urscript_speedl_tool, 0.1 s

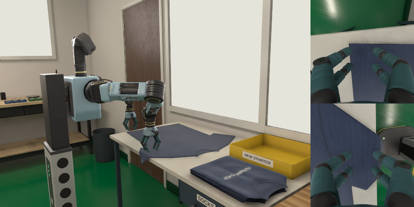R -40 494 1378, 0 100 0, -89 0 -46, 40, tips 19 -28 131, 19 28 131, -19 28 131, -19 -28 131. L -208 493 1856, 0 100 0, 89 0 46, 40, tips 19 28 131, 19 -28 131, -19 -28 131, -19 28 131. Base. Camera 532, -1 16 99, 100 3 0

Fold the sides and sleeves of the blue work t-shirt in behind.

speedl(in_tool([-0.003, -0.004, 0.026, 0.00, 0.00, 0.00]), a=5) # right
rq_move(165) # right
set_thumb([0.000, 0.000, 0.000]) # right
set_index([0.000, 0.000, 0.000]) # right
set_middle([0.000, 0.000, 0.000]) # right
set_ring([0.000, 0.000, 0.000]) # right
speedl(in_tool([-0.003, 0.001, 0.024, 0.03, 0.00, 0.00]), a=5) # left
rq_move(164) # left
set_thumb([0.000, 0.000, 0.000]) # left
set_index([0.000, 0.000, 0.000]) # left
set_middle([0.000, 0.000, 0.000]) # left
set_ring([0.000, 0.000, 0.000]) # left
set_base([0.000, 0.000, 0.00])
